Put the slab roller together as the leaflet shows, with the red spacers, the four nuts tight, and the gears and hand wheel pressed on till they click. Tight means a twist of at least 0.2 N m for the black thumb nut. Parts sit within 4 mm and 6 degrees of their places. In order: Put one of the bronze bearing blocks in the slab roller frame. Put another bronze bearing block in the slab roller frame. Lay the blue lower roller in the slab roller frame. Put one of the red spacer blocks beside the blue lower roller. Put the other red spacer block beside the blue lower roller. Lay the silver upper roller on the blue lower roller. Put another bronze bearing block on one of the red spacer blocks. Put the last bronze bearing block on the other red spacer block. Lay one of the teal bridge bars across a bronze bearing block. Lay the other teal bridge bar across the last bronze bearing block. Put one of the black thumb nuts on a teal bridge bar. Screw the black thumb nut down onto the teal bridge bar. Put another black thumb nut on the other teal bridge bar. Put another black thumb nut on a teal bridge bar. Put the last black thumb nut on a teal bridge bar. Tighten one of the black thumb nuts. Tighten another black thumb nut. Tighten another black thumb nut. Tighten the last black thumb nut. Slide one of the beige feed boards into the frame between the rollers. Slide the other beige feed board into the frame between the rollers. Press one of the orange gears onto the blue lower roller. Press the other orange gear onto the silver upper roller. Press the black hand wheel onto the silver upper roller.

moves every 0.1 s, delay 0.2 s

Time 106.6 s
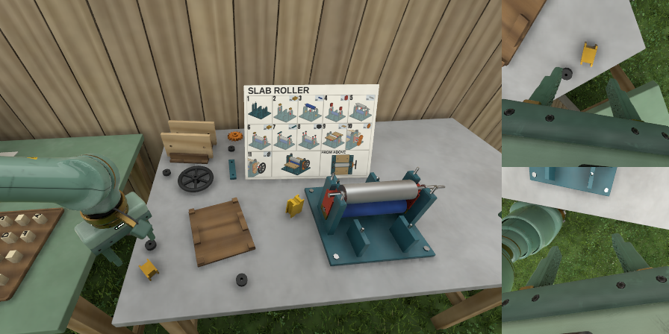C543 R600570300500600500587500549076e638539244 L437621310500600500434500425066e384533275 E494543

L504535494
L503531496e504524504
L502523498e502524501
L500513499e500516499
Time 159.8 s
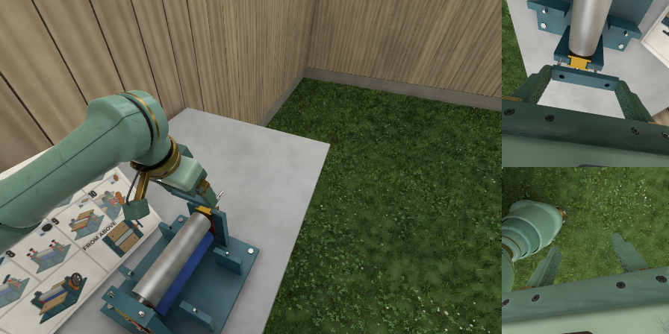C543 R600569300500600500587500549076e638539244 L471594326513595527410501543094e405572283 E494543

L505503503
L501501501
hold
hold
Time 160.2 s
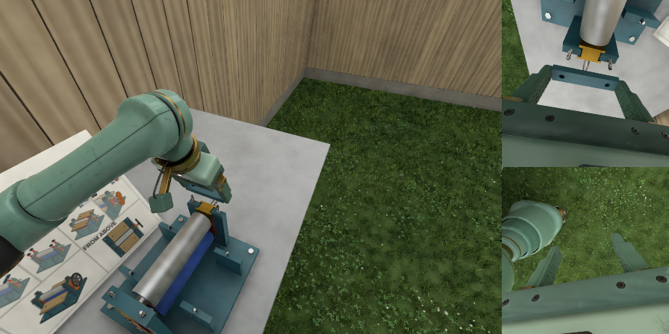C543 R600569300500600500587500549076e638539244 L477595330513595528410500543094e410573286 E494543

hold
L499501498
L498502496500500501500
L497503496500501501500
L497503496
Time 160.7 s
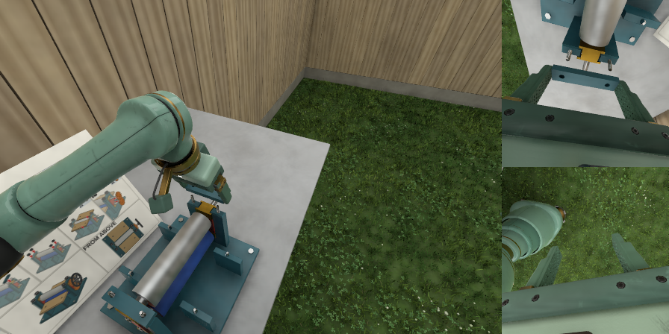C543 R600569300500600500587500549076e639539244 L476596330513595528410500543094e410573286 E494543

L497503496
L497503496500501501500
L497503497e500505497
L498503498
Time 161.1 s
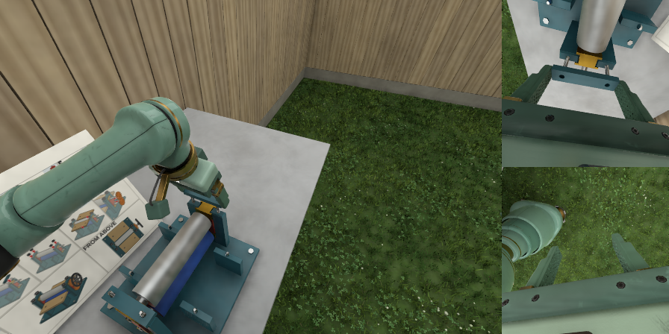C543 R600569300500600500587500549076e639539244 L475597328513595528410499543094e409574285 E494543

L500504498
L500505499
L500505499
L500507499
